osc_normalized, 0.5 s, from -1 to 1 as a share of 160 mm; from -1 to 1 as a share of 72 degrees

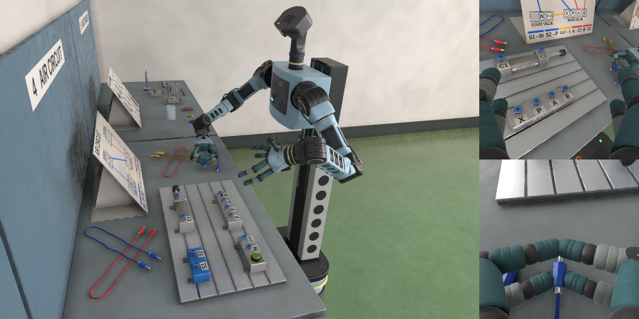R 448 27 859, 9 82 -56, 99 -11 1, 0, tips 19 -4 107, 19 6 107, -19 11 108, -19 -12 107. L 374 432 1059, 68 -59 -44, -52 -81 28, 112, tips 19 66 131, 19 -66 131, -19 -66 131, -19 66 131. Base. Camera 704 1392 1586, -26 -85 -45, -96 27 4

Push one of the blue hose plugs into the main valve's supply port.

[-0.001, 0.066, 0.382, -0.176, -0.009, 0.180, 1.00, 0.000, 0.000, 0.000, 0.000, 0.000, 0.000, 0.000, 0.000, 0.000, 0.000, 0.000, 0.000, 0.000, 0.000, 0.000, 0.000, 0.000, 0.000, -1.00, 0.000, 0.000, 0.000, 0.000, 0.000, 0.000, 0.000, 0.000, 0.000, 0.000, 0.000, 0.000, 0.000, 0.000, 0.000]
